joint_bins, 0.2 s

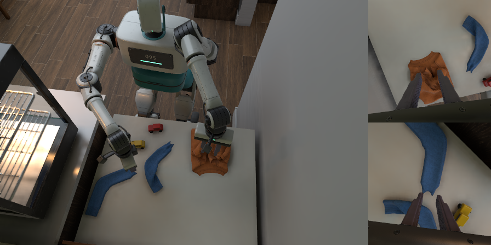R joints 94 -4 -90 43 -87 93 -80, 573 9 796, -1 0 -100, -80 -60 0, 33. L joints 145 -13 146 84 30 73 146, 489 330 932, 0 0 -100, -3 -100 0, 40. Torso joints 195. Base. Camera 888 299 1829, -49 -9 -87, -21 98 1

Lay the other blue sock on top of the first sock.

123 127 125 120 126 123 125 66 128 128 128 128 128 128 128 79 128 128 128 128
